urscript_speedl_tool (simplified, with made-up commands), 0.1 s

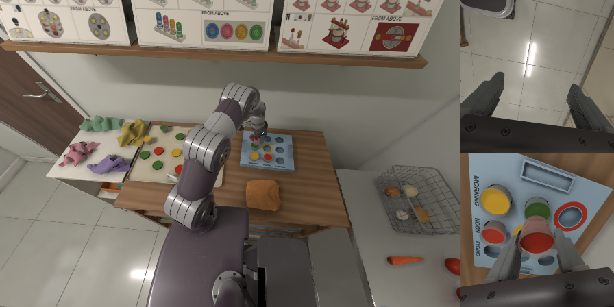R 157 715 559, 18 98 7, -34 0 94, 49. L -412 646 -474, 0 100 0, -7 0 -100, 94. Base. Head -86 57. Camera 838, 0 84 54, 100 0 0

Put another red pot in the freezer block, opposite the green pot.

right: speedl(in_tool([-0.203, -0.085, 0.043, 0.12, -0.03, 0.72]), a=5)
right: rq_move(138)
left: speedl(in_tool([0.004, -0.001, -0.002, 0.00, 0.00, 0.00]), a=5)
left: rq_move(0)
set_base([0.000, 0.000, 0.00])
set_head([0.00, 0.00])
